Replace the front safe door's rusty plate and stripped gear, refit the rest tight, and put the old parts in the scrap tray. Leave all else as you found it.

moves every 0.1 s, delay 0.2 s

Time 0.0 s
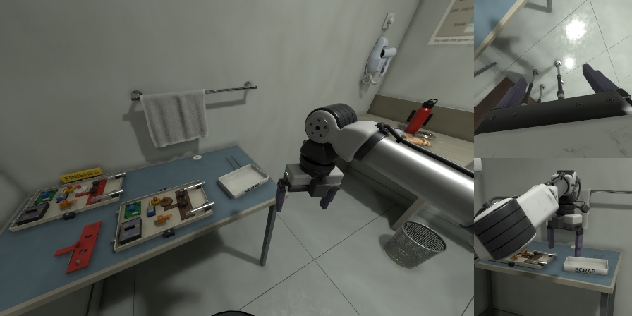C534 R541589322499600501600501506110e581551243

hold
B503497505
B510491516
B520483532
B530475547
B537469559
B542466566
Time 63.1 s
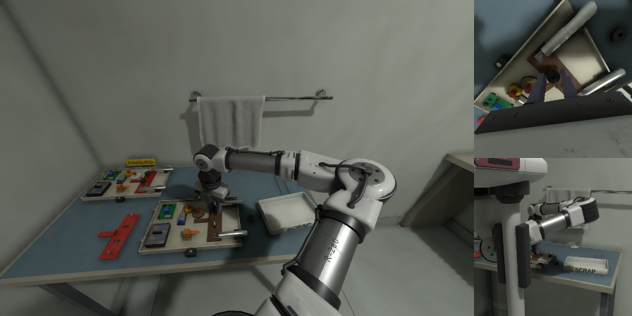C534 R477626349500600500587500451029e559558309

hold
hold
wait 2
R500500500500475500500
R500500500500450500500e502515504
R500500500500439500500
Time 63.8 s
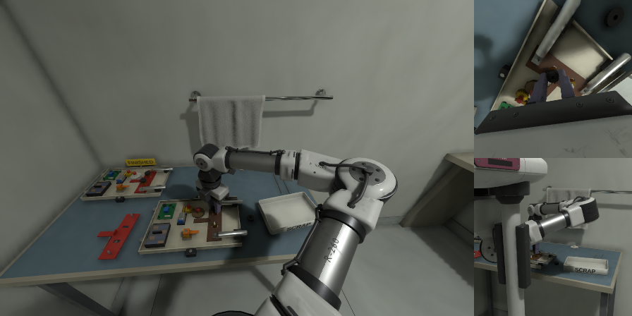C534 R477625349500600500580500440023e558557309

R499500500499438500500e502515504
R499500501499438500500
R500500501499438500500e501513503
R500500501499438501500
R500500501499438501500e501513502
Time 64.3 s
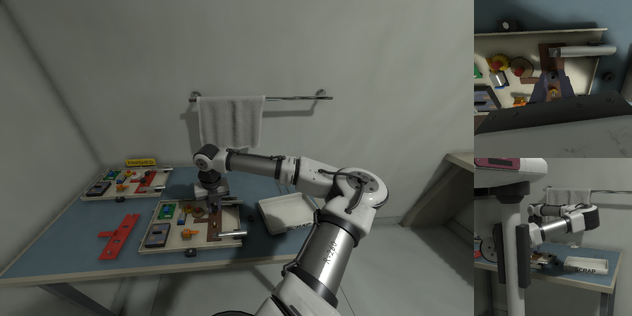C534 R477626349500600500597500526023e560566311

R499500501499438501500
R499500500500438500500e501512502
R499500500499438500500
R499500501499438500500e500509502
R499500501499438501500
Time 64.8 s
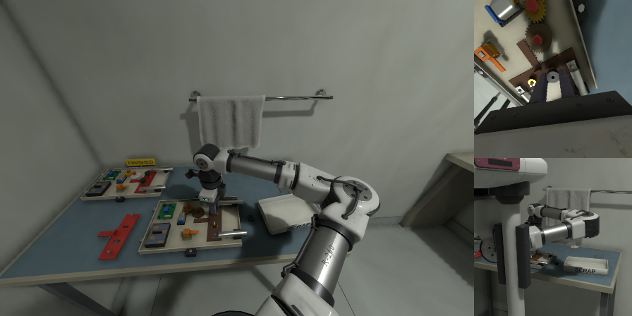C534 R477625349500600500507500600023e560572312

R500500501499438500500e499509502
R500499501499438500500
R499499501499438500500e499507502
R499499501499438500500
R499498501500438500500e498505502
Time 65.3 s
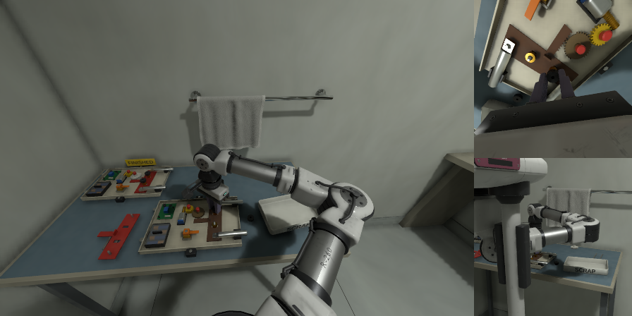C534 R478625349500600500413500550023e560578313

R499498501500438500500
R500498500500442500500
R500499500500463500500e499504501
R500499500500486500500
hold
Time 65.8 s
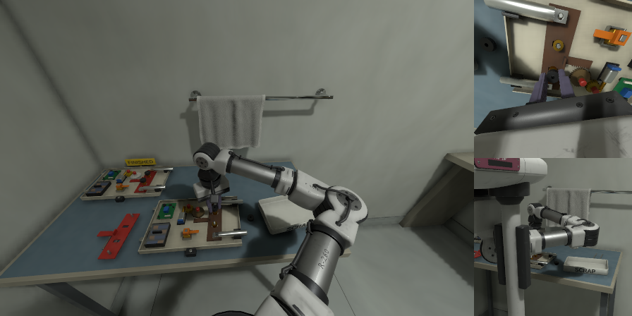C534 R477624349500600500416500445023e560582314

hold
R500491502e500485499
R499482507500502500500e498470499
R498480524501510500500e491473505
R497487540500518500500e484485512
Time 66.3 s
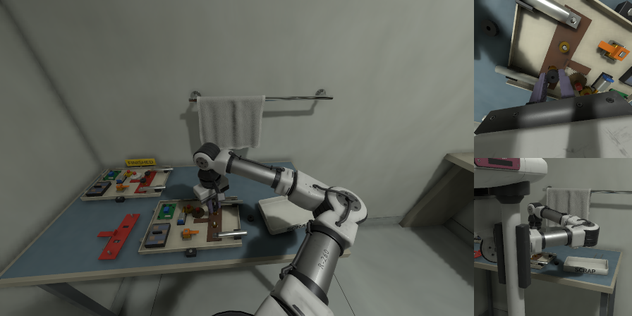C534 R477624349500600499424500435023e560580314

R496495552500523500500e478492517
R496500555501524500500e476496518
R496508552501524500500e477502517
R497517545501521500500e478506516
R498530529501513500500e486514511
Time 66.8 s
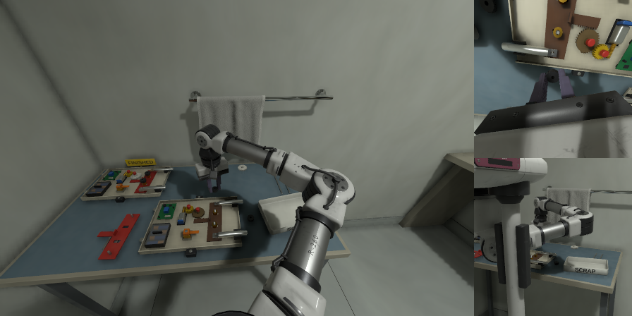C534 R476618369500600499408500461023e551572320

R499536513e497518504
R500531503e500516502
R500520500e503510499
R500510499
hold
